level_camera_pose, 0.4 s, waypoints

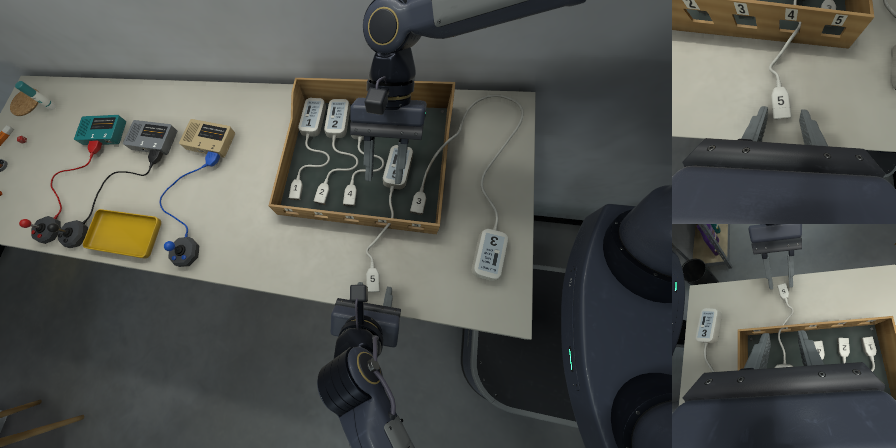R -7 527 264, -12 79 -60, -98 0 19, 40. L -40 661 80, 11 78 62, 98 0 -18, 46. Camera 672, -16 94 32, 99 17 0
R498632316488579440402500519040 L490665270511578562598500482046

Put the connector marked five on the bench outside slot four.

R498632316489579439402500518040 L489660268511578562598500482046
